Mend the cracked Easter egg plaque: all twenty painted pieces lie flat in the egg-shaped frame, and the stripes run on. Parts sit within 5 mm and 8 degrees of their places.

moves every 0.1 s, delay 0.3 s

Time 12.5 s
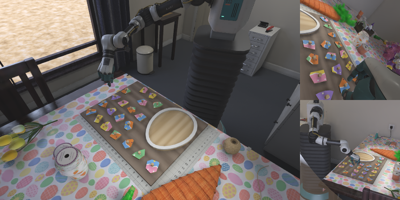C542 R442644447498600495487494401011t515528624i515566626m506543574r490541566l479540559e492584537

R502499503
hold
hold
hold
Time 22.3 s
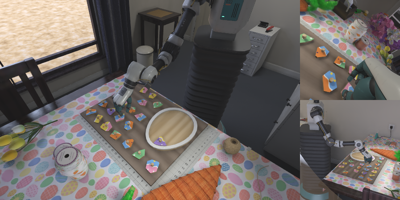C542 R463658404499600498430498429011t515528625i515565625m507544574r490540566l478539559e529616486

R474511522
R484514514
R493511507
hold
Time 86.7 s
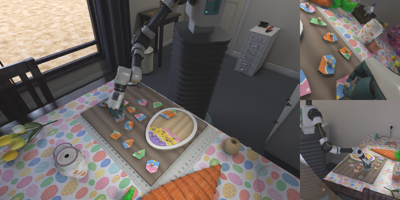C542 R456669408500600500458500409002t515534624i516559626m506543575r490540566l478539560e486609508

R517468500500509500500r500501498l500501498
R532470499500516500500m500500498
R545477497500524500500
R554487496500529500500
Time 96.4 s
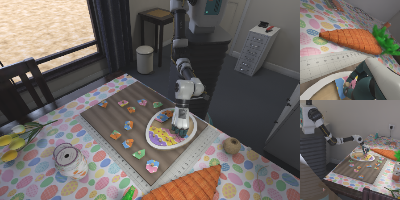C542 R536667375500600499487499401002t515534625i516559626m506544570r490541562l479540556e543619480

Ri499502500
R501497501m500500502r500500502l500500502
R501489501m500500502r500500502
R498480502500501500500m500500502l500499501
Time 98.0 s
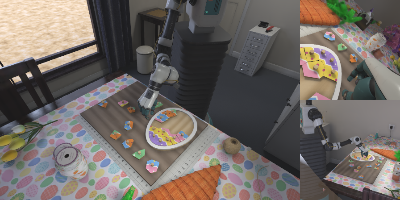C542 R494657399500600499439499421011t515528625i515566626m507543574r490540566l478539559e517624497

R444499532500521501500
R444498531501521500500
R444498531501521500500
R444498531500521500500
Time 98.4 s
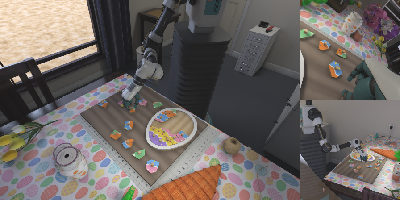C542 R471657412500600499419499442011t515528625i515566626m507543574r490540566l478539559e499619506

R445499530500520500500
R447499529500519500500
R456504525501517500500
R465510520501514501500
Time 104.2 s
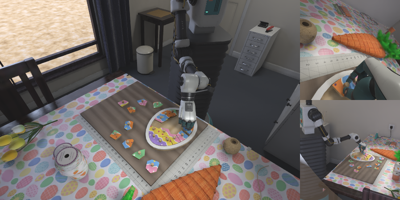C542 R544664384500600500493500400002t515534624i516558626m507544569r490541562l478540556e548622487

R501501499
R501500498
R502500498t501503499i500497499
R502501499t500501500i500499500
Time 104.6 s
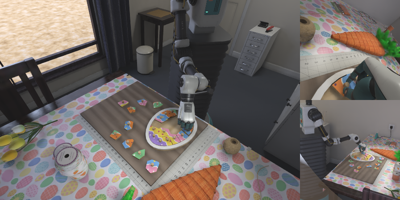C542 R544666383500600499492499400002t515534624i516558626m507544569r490541562l478540556e548623488

R501501501t500499500i500501500
Rt500497500i500503500
Rt500495500i500505500
Rt500494500i499507500m500500502r500500502l500500501
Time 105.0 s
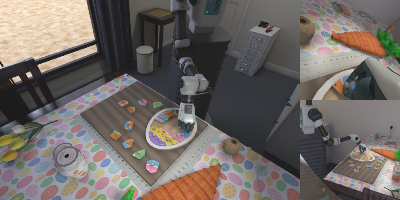C542 R544667382500600499492499400002t515534624i516558626m507544569r490541562l478540556e548622487

Rt500497500i499505500l500499502
Rm500500502l501499503
Rm500500502r500500502l500500502
Rm500500502l500500501
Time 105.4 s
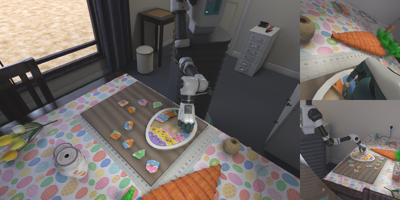C542 R544667383500600499492499400011t515528624i516564626m507544570r490541563l478540557e548622487

Rm500500502r500499501l500500501
Rr500499501
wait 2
R500488501
R496479501500501500500
R480474500500503500500
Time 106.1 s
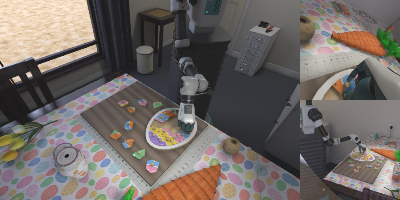C542 R544667383500600499492499400011t515528624i515566626m507544574r490540566l478539560e548622487

R462477499501506500500
R445484498501509500500
R437492498500511500500
R433497498500512501500
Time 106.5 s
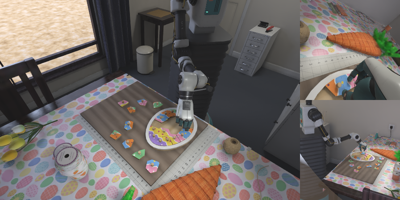C542 R539660383500600499489499401011t515528624i515566626m507544574r490540566l479539560e546622486

R432498498500512501500
R432497497500512500500
R432498498500512500500
R432498498500512500500
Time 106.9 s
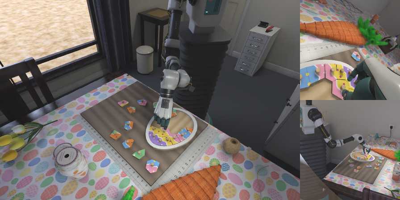C542 R513658382500600500474500403011t515528624i515566626m507544574r490540566l479539560e530621485

R432498498500512501500
R434497497500512501500
R436499498500511501500
R445504498500510500500
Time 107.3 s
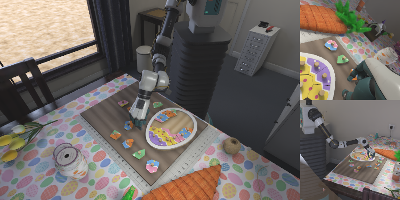C542 R485658381501600500458500409011t515528624i515566626m507544574r490540566l479539560e513616482

R455509499500508500500
R472513500499505501500
R485513501499503501500
R496509501
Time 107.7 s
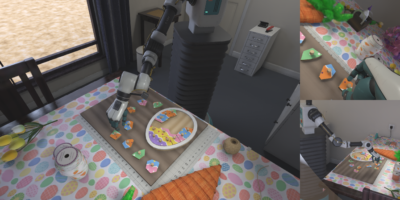C542 R461659380501600501445501416011t515528624i515566626m507544574r490540566l479539560e504607476

hold
hold
R501498502
hold
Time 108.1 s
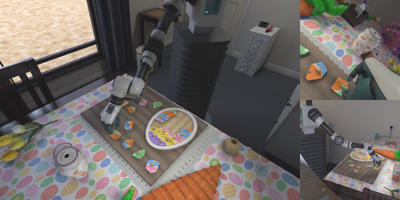C542 R454664380501600500442500418011t515528624i515566626m507544574r490540566l479539560e503603471

R500500501
R500504500
R500507500t500503499i500497499
R501508501t500504499i500496499m500500498r500501498l500500498
R501507502t500504500i500495500m500500501r499500500l501500500
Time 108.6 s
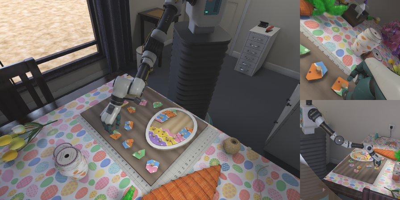C542 R454664380500600500442500418011t515528624i515566626m507544574r490540566l479539560e504603471

R501504502
R501501501t500502501i500497501r500500501l500500501
Rt500503500i501495500
Rt500504500i501494500
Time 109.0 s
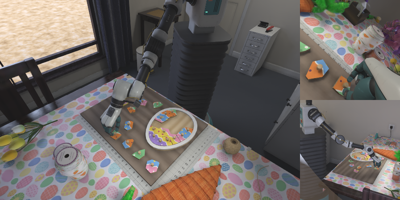C542 R454668379500600500442500418006t515531624i515562625m507543573r490540565l479539559e505601469

Rt500505500i501494500
Rt500503499i500496499m500500499
Rm500500497r500500498l501500498
Rr500500497
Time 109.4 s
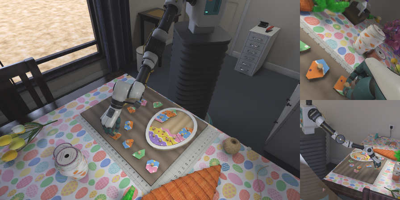C542 R454669379500600500442500418002t515534624i516558626m507543575r490540566l478539560e506601468

R502498502t500504499m500500497l501500497
R502498503m500500498r500501498
hold
hold
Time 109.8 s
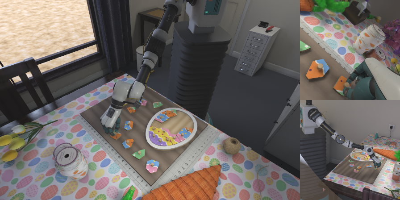C542 R454669379500600500442500418002t515534624i516557626m507544572r490540564l479539558e506601468

hold
R501488502
R504478502500501500500
R514468504500504500500
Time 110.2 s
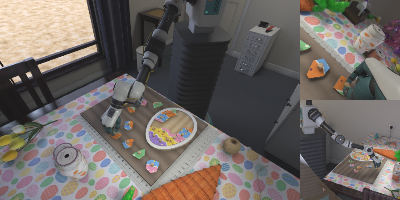C542 R454669379500600500442500418001t515534624i516558626m507544570r490541562l479539556e505601469

R527467506500509500500
R545473509500515500500
R558483510500519500500
R566492511501522500500
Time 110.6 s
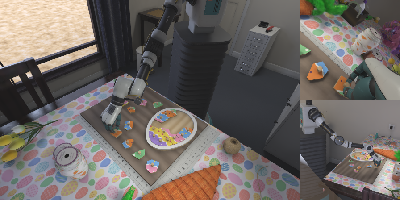C542 R456663380500600500440500420002t515534624i516558626m507544570r490541562l479539556e504604473

R567496511501523500500
R568499512501523500500
R567499512500523500500
R567499512500523500500
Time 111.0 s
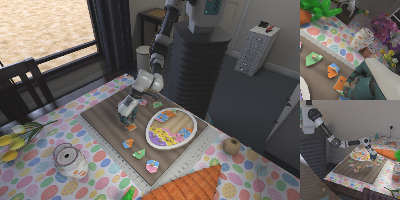C542 R476655383500600500423500436002t515534624i516558626m507544570r490541562l479539556e513613478

R567498511500523500500
R567498511501522500500
R568498512501522500500
R566499512501522500500
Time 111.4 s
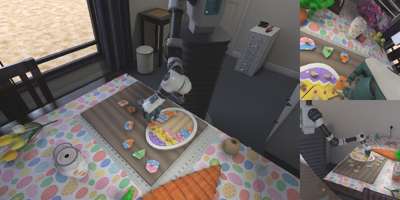C542 R503655387500600500407500464002t515534624i516558626m507544570r490541562l479539556e535617477

R562501511500521500500
R554507510500518500500
R542513508500515500500
R527517506500510499500
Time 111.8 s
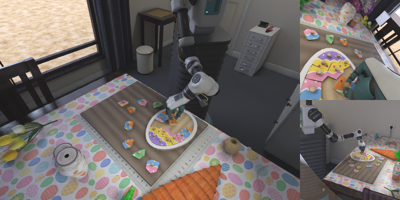C542 R530655391500600500400500494002t515534624i516558626m507544570r490541562l479539556e555613473

R513517503
R504511502
R501504501500500500500
Rt501503499m500500499r500500499l500501499
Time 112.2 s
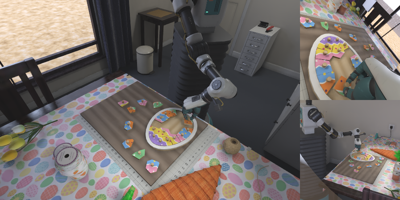C542 R547660394500600500401500515002t515534624i516558626m507544570r490541562l479539556e565607470

hold
hold
hold
hold
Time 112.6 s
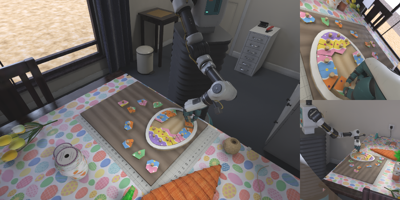C542 R548664394500600500401500516002t515534624i516558626m507544570r490541562l479539556e565607470

R500498500
hold
R500498500
hold
hold
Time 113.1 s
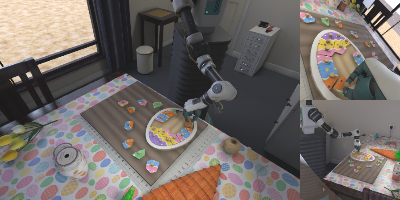C542 R548664394500600500401500516002t515534624i516558626m507544569r490541562l479540555e565607470

hold
R503499501500499502500
R504501502499498504500
R504503502
R502504502
R502503501500500501500
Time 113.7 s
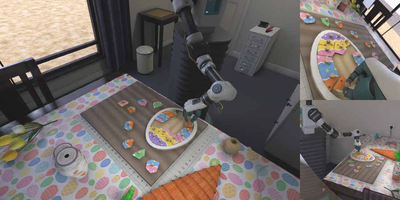C542 R548664394500600500401500516002t515534624i516558626m507544569r490541562l479540555e565607469

R502502500
R503500499
R503500499t500502500
R502500500t500501500i500499500
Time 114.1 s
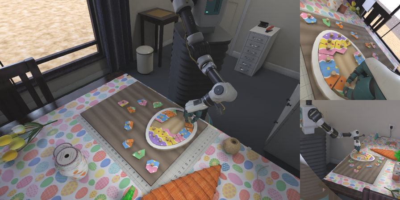C542 R549666394496600500401496514002t515534624i516558626m507544569r490541562l479540555e566606470

R501501501t500499500i500501500
Rt500497500i499504500
Rt500495500i499505500
Rt500493500i499508500m500500502r500500502l500500502
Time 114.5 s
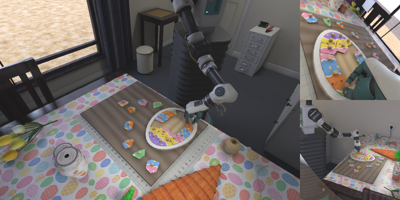C542 R549666393496600499401496514002t515533625i516558626m507544569r490541562l479540555e566605469

Rt500497500i500505500
Ri500503499
Rt500501500m499500502r499500502l500500502
R500493501m499500502
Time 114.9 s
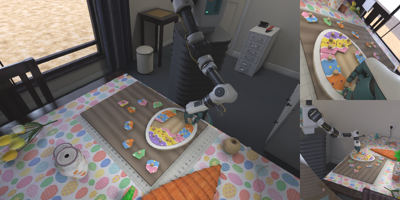C542 R549667393496600499401496514010t515529625i515563626m507544570r491541562l479540556e566605468

R500484501
R495477499500494499500m500500502r500499501l500499501
R485476496500485499500m500500501
R472481498500476499500
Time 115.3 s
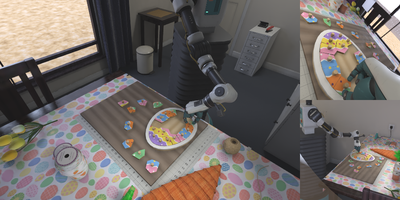C542 R549666393496600499401496515012t515528625i515566625m506544573r490541565l479540559e566605469

R463489506500469499500i500499500
R460495517501467499500
R460497528500468500500
R462497537500469500500
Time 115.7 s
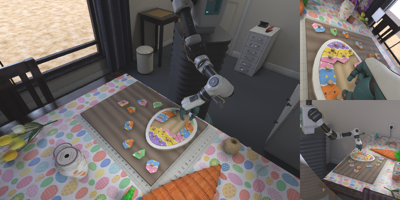C542 R542658392498600499400498491012t515528625i515566625m506544574r490540566l478539560e563611474

R463498546500471500500
R465498550500474500500
R467500552501476500500
R471502550501479500500
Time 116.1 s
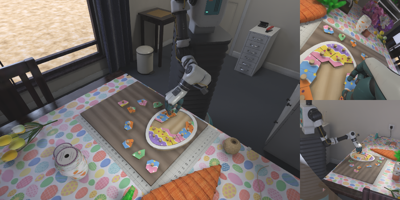C542 R526658404500600499414499449011t515528625i515565625m506544574r490540566l478539560e552625494

R477506544500483500500
R484510535500488500500
R490512523501492500500
R495511512501496500500
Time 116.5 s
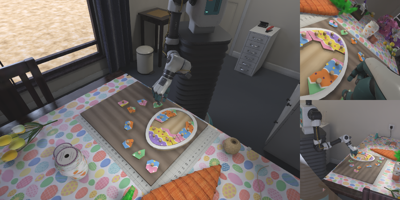C542 R513659425500600500434500425011t515528625i515565625m506544574r490540566l478539560e534630519

R498506504
R500502501500500500500
hold
hold
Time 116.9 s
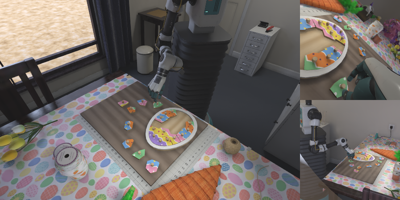C542 R509663434500600500442500418011t515528625i515565625m506544574r490540566l478539560e522628533

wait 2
R501499499
R502499498
hold
R501499499
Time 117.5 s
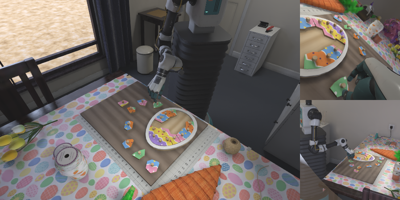C542 R509664434500600500442500418011t515528625i515565625m506544574r490540566l478539560e521628533

hold
hold
R500504500
R499508500t500501500
R499510500t500504499i500497499m500500499r500500499l501500499
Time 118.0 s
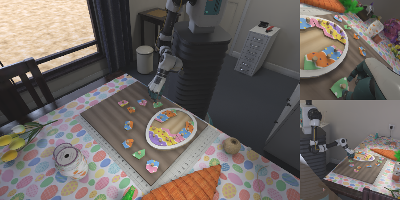C542 R509664433500600500442500418011t515528625i515565625m506544574r490540566l478539560e522628533

R500509499t500505500i500496500m500500501r500500501l501500500
R501507499t500505500m500500501r500500501
R502505500i500497500m500500501
Rt500504500i500496500
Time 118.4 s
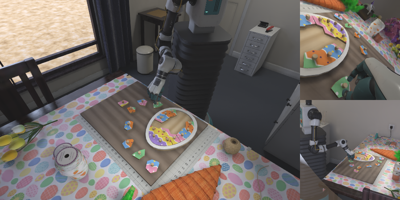C542 R508667433500600500442500418009t515530624i515564625m506544574r490540565l479539559e522628533

R501500500t500504500i501496500
Rt500505500i501496500
Rt500503499i500498499m500500499r500500499
Ri500498499m500500497r500500497l500501498
